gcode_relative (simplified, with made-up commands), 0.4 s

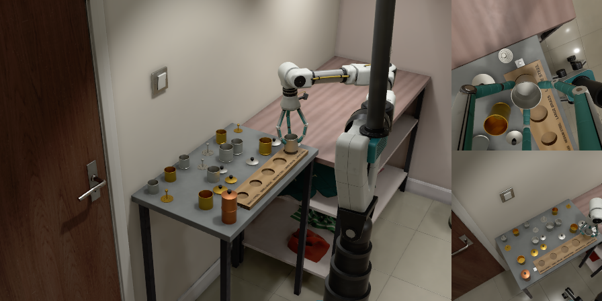R 419 -390 74, -9 0 -100, -56 82 5, 52, tips 0 -33 198, 27 16 199, -29 17 199. Base. Camera -366 1523 1223, 43 -75 -51, -87 -50 0

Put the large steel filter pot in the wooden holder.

G91 G1 X0.0 Y1.2 Z-9.6 A0.6 B1.0 C0.0 S36.8
M100 (index) -0.6 -1.5 -0.6
